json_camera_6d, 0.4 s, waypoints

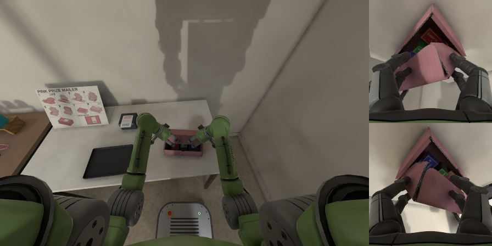R 73 96 747, -31 33 89, -73 52 -44, 79, tips 19 -47 146, 18 47 147, -18 49 146, -18 -45 147. L -81 88 754, 34 36 87, -65 -58 49, 77, tips 19 46 147, 18 -48 147, -18 -50 146, -18 47 146. Base. Head 0 52. Camera 799, 0 -61 -79
{"right": {"position": [0.073, 0.096, 0.747], "rotation": [0.606, 0.792, -0.080, -0.734, 0.516, -0.442], "gripper": 0.079, "thumb": [0.019, -0.047, 0.146], "index": [0.018, 0.047, 0.147], "middle": [-0.018, 0.049, 0.146], "ring": [-0.018, -0.045, 0.147]}, "left": {"position": [-0.081, 0.088, 0.754], "rotation": [-0.679, 0.733, -0.041, -0.652, -0.575, 0.494], "gripper": 0.077, "thumb": [0.019, 0.046, 0.147], "index": [0.018, -0.048, 0.147], "middle": [-0.018, -0.050, 0.146], "ring": [-0.018, 0.047, 0.146]}, "base": [0.000, 0.000, 0.000], "head": [0.000, 0.908]}

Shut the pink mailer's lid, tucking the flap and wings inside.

{"right": {"position": [0.076, 0.130, 0.764], "rotation": [0.619, 0.782, 0.064, -0.744, 0.612, -0.268], "gripper": 0.077, "thumb": [0.018, -0.045, 0.147], "index": [0.018, 0.047, 0.147], "middle": [-0.018, 0.047, 0.147], "ring": [-0.018, -0.046, 0.147]}, "left": {"position": [-0.085, 0.122, 0.772], "rotation": [-0.684, 0.722, 0.110, -0.664, -0.677, 0.317], "gripper": 0.077, "thumb": [0.019, 0.046, 0.147], "index": [0.018, -0.047, 0.147], "middle": [-0.018, -0.045, 0.147], "ring": [-0.018, 0.048, 0.147]}, "base": [0.000, 0.000, 0.000], "head": [0.000, 0.908]}
